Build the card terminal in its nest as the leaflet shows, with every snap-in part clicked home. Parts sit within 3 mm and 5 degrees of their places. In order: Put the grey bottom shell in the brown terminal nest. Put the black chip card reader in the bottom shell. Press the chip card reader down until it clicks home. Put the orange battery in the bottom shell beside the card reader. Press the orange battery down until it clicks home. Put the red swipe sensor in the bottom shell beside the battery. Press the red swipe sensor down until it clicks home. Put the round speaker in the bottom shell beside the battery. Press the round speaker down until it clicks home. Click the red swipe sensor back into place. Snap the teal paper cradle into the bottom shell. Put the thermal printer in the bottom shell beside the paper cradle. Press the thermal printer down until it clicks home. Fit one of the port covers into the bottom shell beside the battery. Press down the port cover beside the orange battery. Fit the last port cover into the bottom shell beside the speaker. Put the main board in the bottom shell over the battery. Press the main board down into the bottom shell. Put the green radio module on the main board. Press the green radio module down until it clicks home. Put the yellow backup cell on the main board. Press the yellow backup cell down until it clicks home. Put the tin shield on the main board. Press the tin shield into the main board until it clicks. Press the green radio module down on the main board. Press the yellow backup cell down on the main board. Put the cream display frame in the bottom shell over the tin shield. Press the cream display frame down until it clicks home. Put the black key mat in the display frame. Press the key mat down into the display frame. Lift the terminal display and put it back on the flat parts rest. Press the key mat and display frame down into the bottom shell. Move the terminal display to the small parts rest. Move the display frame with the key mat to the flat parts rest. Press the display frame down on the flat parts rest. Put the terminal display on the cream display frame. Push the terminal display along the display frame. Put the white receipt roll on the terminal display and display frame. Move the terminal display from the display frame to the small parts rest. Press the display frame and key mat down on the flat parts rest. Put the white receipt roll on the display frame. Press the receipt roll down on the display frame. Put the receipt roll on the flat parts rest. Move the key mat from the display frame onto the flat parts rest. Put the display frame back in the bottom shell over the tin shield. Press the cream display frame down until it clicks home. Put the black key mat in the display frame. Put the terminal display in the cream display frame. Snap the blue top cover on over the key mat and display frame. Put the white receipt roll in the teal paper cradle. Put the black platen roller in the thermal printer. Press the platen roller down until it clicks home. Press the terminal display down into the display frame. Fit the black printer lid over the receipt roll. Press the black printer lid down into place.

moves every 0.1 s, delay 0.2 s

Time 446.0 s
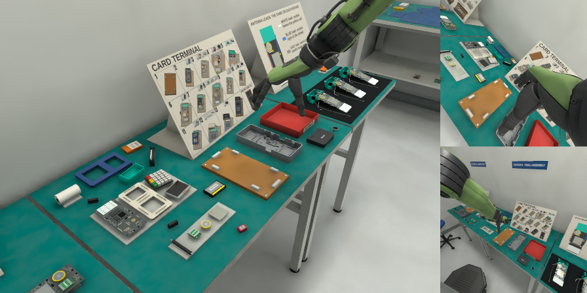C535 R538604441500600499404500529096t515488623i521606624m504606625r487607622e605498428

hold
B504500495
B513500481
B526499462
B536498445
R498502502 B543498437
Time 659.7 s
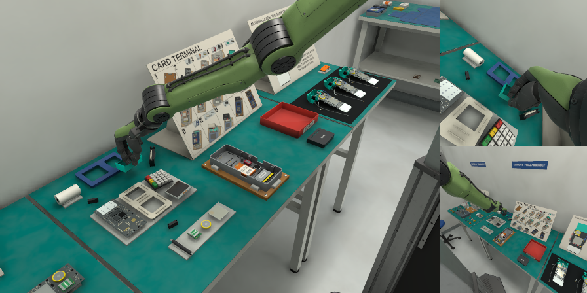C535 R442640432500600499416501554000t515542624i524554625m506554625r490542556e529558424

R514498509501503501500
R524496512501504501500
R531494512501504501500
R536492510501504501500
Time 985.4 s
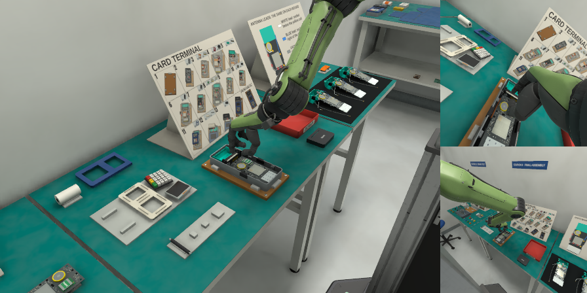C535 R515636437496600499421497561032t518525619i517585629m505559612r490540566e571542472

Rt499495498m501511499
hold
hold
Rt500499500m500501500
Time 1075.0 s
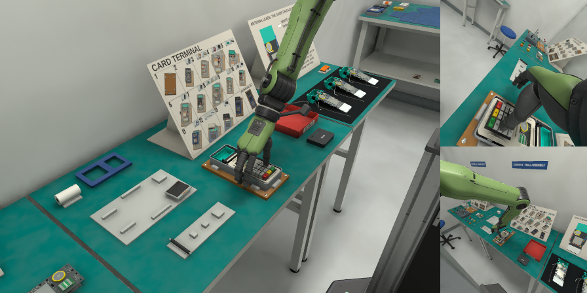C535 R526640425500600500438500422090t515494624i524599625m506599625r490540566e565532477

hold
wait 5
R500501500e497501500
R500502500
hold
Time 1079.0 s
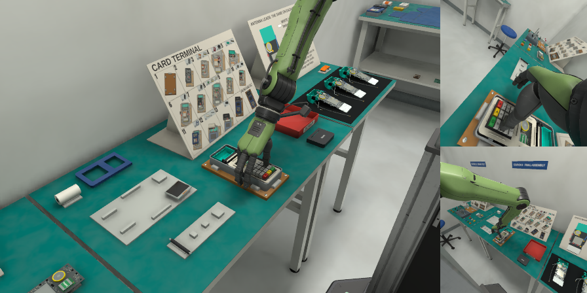C535 R526641425501600500438501422090t515494624i524599625m506599625r490540566e565533477

hold
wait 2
R499504500t501503501e501504500
hold
hold
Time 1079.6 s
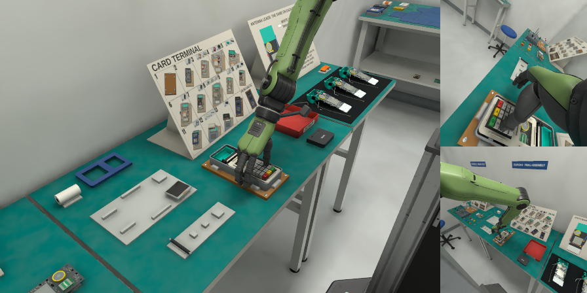C535 R526641425501600500438501422090t515494624i524599625m506599625r490540566e565533477

hold
R500503500
Rt501504501
hold
hold
Rt502504501
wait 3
Rt502505501
hold
R500500500e505501500
R499496500t502505502e505498500
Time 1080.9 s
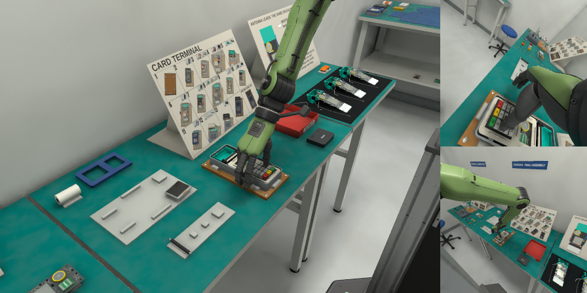C535 R526641425501600501438501421090t515494624i524599625m506599625r490540566e564533477

R499495500
Rt500499500
Rt499497499
hold
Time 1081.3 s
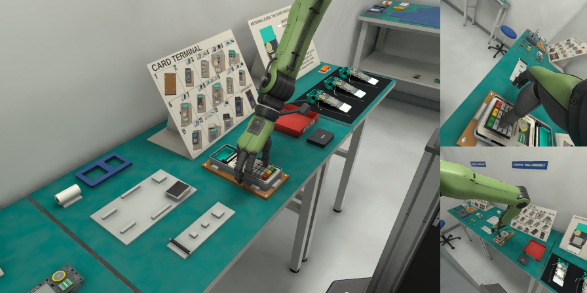C535 R526640425501600500438501421086t516498626i524599625m506599625r490540566e564531477

Rt499497499
hold
hold
hold
hold
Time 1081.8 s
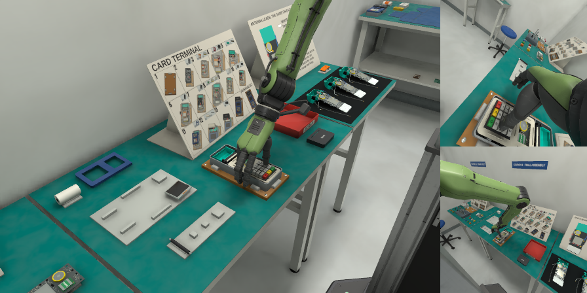C535 R526640425501600500438501421090t515494625i524599625m506599625r490540566e564532477

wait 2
R501501500
R501503500
R500505500e501506500
R500504499
Rt500501500
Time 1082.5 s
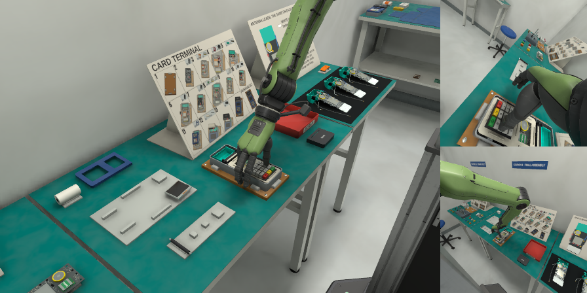C535 R526641425500600500438500422090t515494625i524599625m506599625r490540566e565532477

hold
Rt501503500
Rt501503501
Rt501503501
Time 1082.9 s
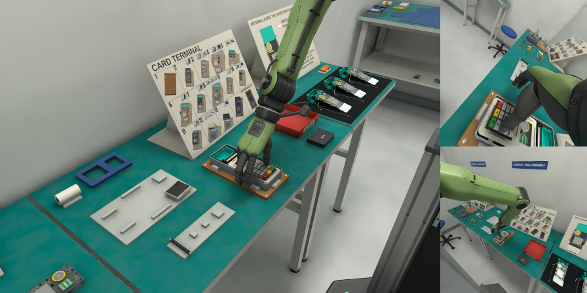C535 R526641425501600500438501422092t514493624i524599625m506599625r490540566e564533477

Rt501503501
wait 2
Rt501503501
hold
R499501500t501504501
R499498500
R500497500t501504500
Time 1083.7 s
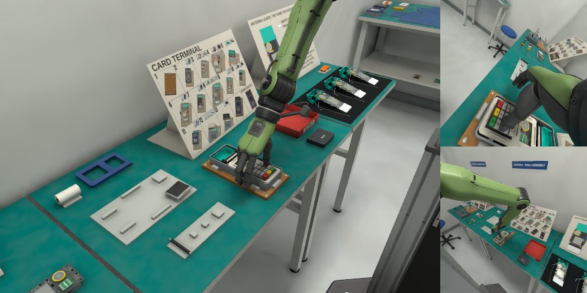C535 R526641425501600500438501422091t515494624i524599625m506599625r490540566e565533477

R500498500
Rt500498499
hold
Rt499497500
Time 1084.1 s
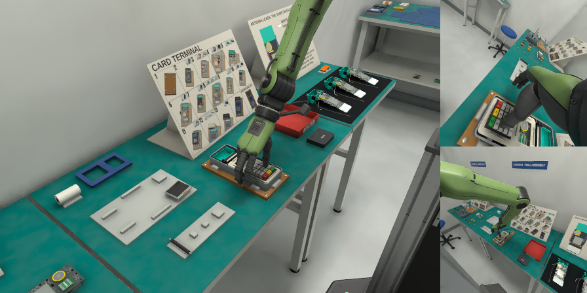C535 R526640425501600500438501421086t516498625i524599625m506599625r490540566e564532477

hold
R500499500
R500496500e502496500
R501491500e502492500
R501490500
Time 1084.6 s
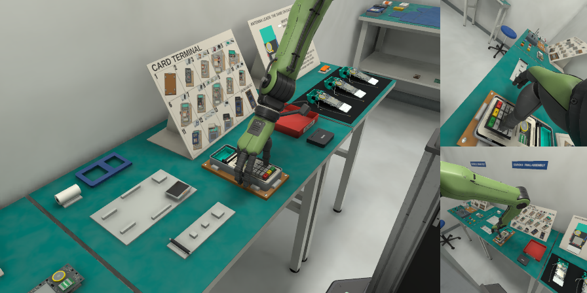C535 R526640425501600500438500422090t515494624i524599625m506599625r490540566e564532477

R501494500
hold
hold
hold
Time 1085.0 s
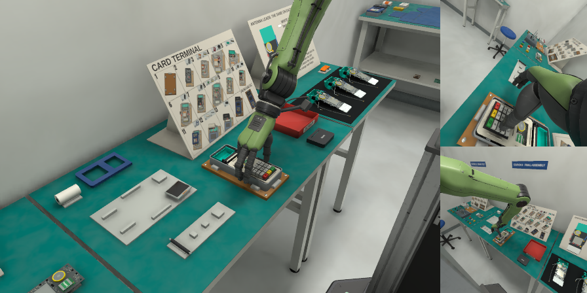C535 R526637425501600500438500422090t515494625i524599625m506599625r490540566e565529477

hold
hold
Rt500499500i499501500m500494500
Rt500497500i496503500m499472493
Rt500496499i493505499m499451472
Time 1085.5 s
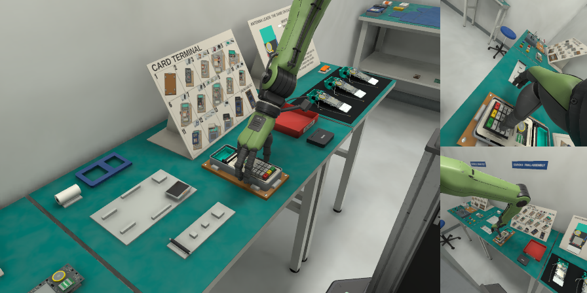C535 R526637425501600500438500422090t515494625i524600625m506599625r490540566e565529477

Rt500495499i493504499m500456457
Ri497502499m500477462
Ri497501499m500495481
Rm501498493
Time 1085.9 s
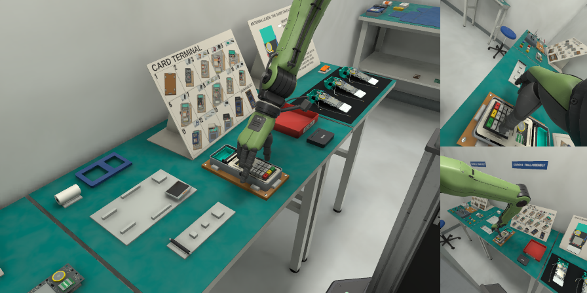C535 R526637425501600500438500422071t515489623i517605624m505546589r490540566e565529477

Ri499503499m501499496
hold
Rm500500498
hold
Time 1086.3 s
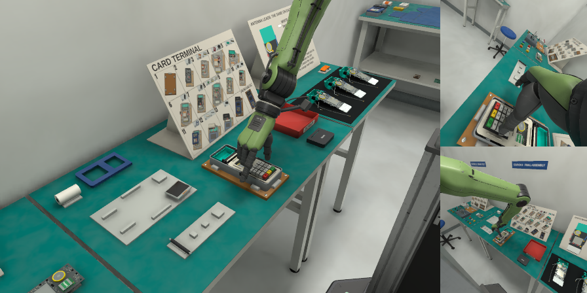C535 R526637425501600500438500422070t515488623i515604624m506544576r490540566e565529477

hold
R500497500e501497500
R500493500e501494500
R500492500
R500495500
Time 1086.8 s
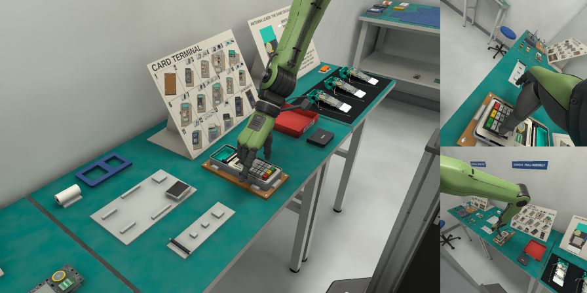C535 R526636425501600500438500422071t515488623i515606624m506544574r490540566e565529477

hold
hold
hold
Rt500502501i500499501
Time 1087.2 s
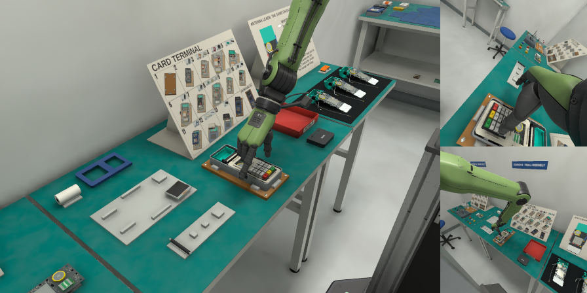C535 R526635425501600500438500422071t515488623i515606624m506544574r490540566e565527477

R501501502t500505501i500495501
R501503506t500509501i500492501
R501506512t500507501i500491501
R501507515t500508501i500493501
R502507516t500508500i500493500
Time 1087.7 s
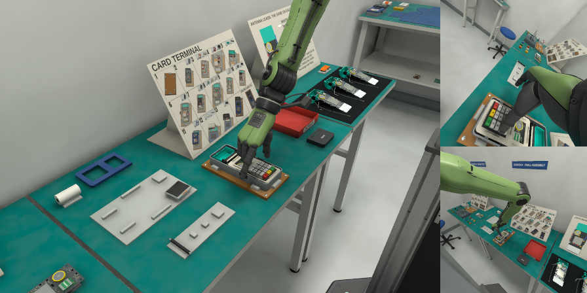C535 R526635426501600500438500422064t515492624i515600625m506544574r490540566e565527477

R503506516i500491500
R503505514500499500500t500505499i500490500
R502503510t500508500i500494500
R501502505t500504500i500496500
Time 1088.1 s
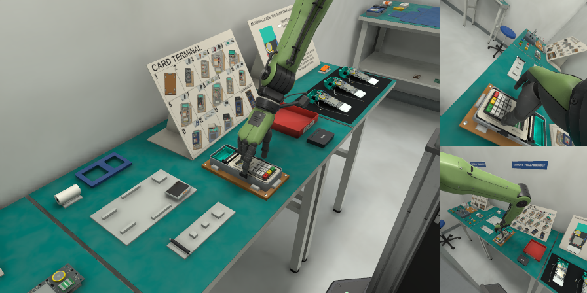C535 R526638433501600500438500422048t515503625i515589625m506544574r490540566e568528477

Rt500503500
R500500500t500499500i500499500
Rt501507500i501492500m500500499r500500499
Rt500502500i500501500m500500499r500500501
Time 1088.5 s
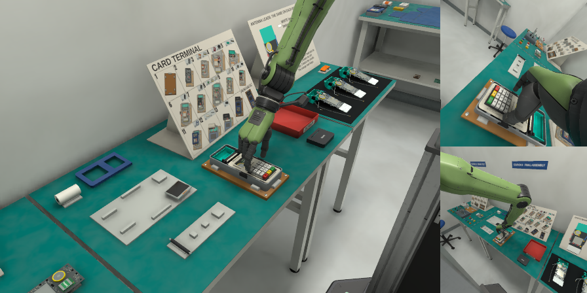C535 R527639435500600499439500421039t515509625i515582625m506544574r490540566e568529478

Rt500507499i500494499r501500500
R500501500t500499500i500504500m500500501r500500501
Rt500498500i500503500
hold
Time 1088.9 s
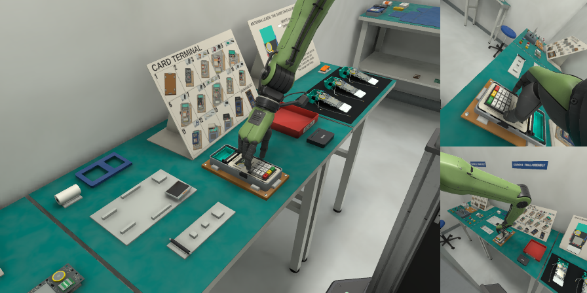C535 R527639435500600500439500421031t515514624i515578625m506544574r490540566e568529478

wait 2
R501501499
hold
R501500499
R500500499500500499500
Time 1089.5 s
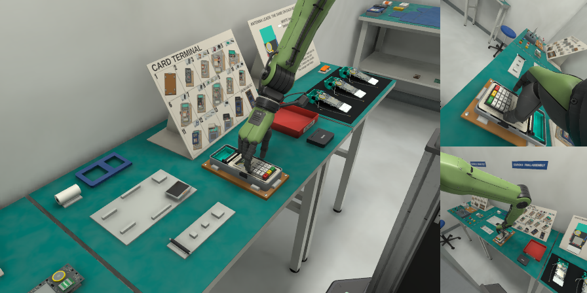C535 R527640435500600499439500421036t515512625i515582625m506544575r490540566e569529477

hold
hold
hold
R501502500
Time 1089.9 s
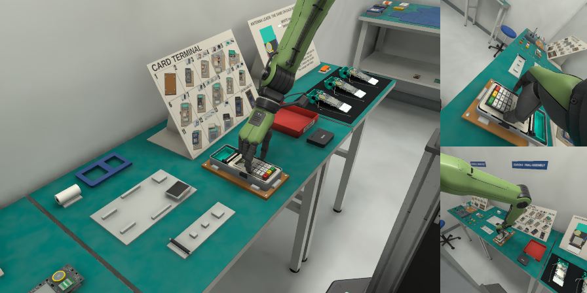C535 R527640435501600499438500421036t515512625i515582625m506544575r490540566e568529478

R501506500e501507500
R500507500
hold
hold
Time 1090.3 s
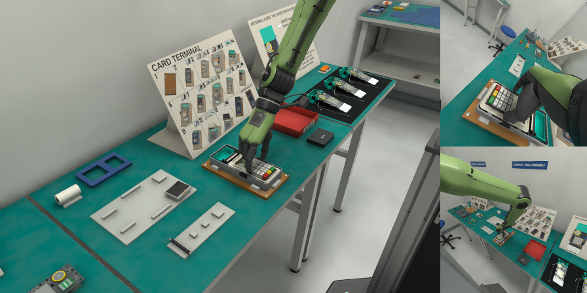C535 R527641435501600499438500421036t515512625i515582625m506544575r490540566e569530478

hold
hold
R500501499
R500502499
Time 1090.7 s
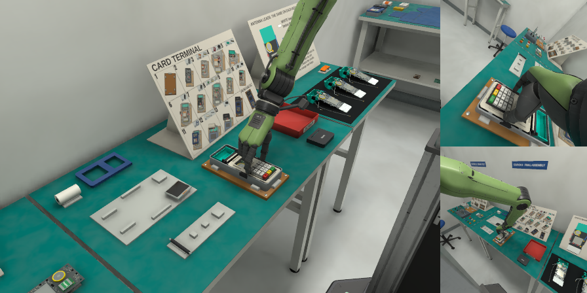C535 R527642435501600499438500421036t515512625i515582625m506544575r490540566e569531478

R500503500
R500503500
hold
R500500500
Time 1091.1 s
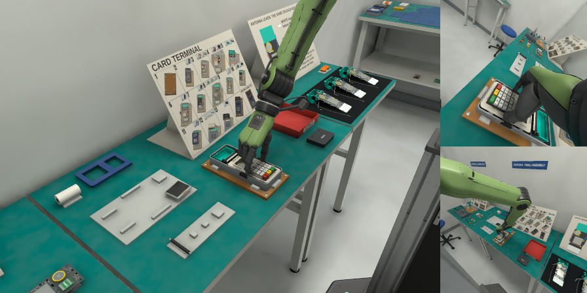C535 R527642435501600499438500421036t515512625i515582625m506544575r490540566e569532478

hold
hold
Ri500501501
hold
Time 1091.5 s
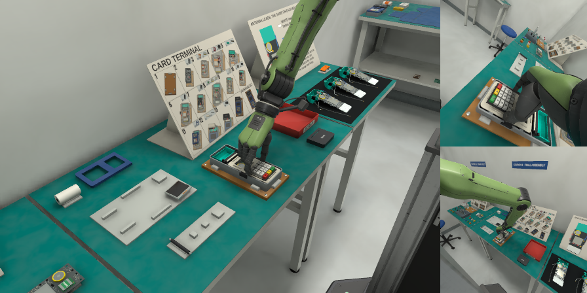C535 R527643435501600499439500421036t515511625i515582625m506544575r490540566e568532478

hold
hold
R501499500
hold
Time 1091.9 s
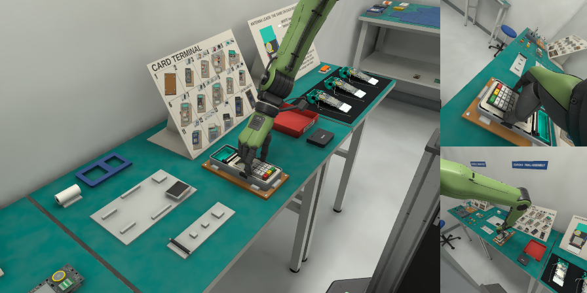C535 R527643435501600499439500421037t515511624i515583626m506544575r490540566e568532478

Ri499500499
hold
Ri500500499
hold
hold
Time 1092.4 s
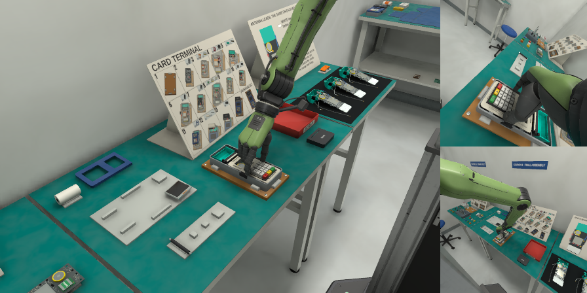C535 R527643435501600499439500421037t515511624i514583625m506544575r490540566e568532478

Rt500505500i500494501
hold
Ri500499500
Rt501501500i501498500
Rt501507499i501492499m500500498r500500498
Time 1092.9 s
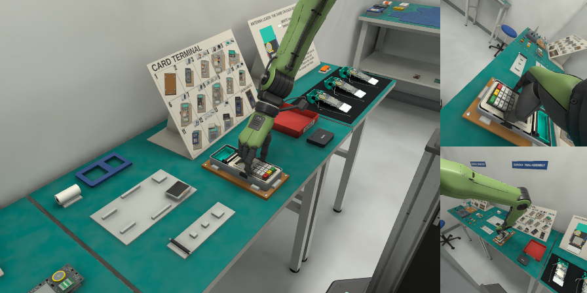C535 R527643435501600499439500421034t515513625i514581626m506544575r490540566e568532478

Rm500500497r500500497
Rm500500497
Rt500509499i500492499m500500497r500501498
R500499500t500510499i501491499m500500497r500501498
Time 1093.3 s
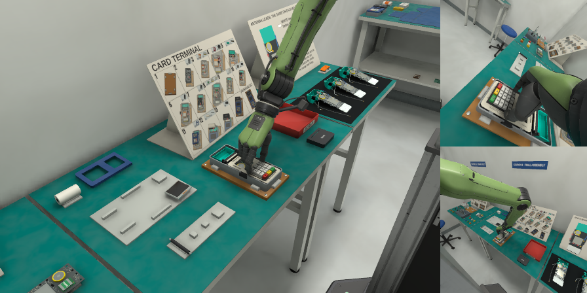C535 R527643435501600499439500421030t515516624i515577625m506544572r490540564e568532478

Rt500511499i501490499r500501498
Rt501513499i502488499m500500498r500500498
Rt501514498i501487498m500500498r500500498
Rt501516498i501486498
Rt501517497i501485497m500500498r500501498
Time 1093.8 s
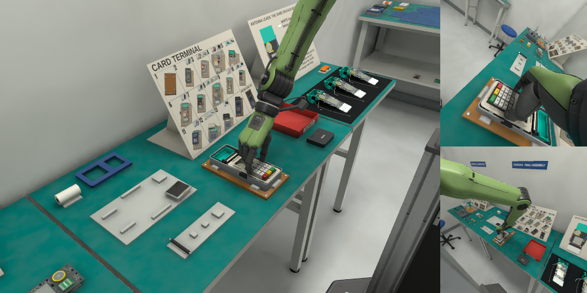C535 R527643435501600499439500421029t515516625i515577625m506544568r490541561e568532478

Rt501518497i502484497
Rt501519497i502482497
R500499500t501520496i502481496m500501499r500500499e503500500
Rt501522496i502480496m500501498
hold
Rt501524495i502478495r500501498
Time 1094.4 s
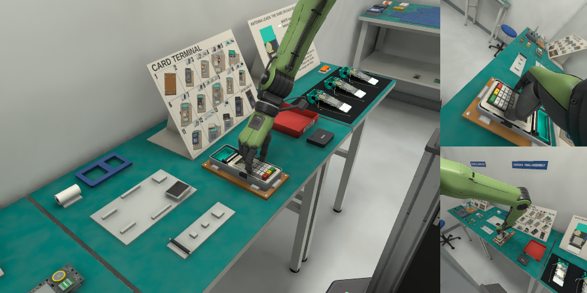C535 R527642435501600499438500421029t515517625i515576625m506544566r490542558e568532478

hold
hold
Rt502525494i503477495m500500499
hold
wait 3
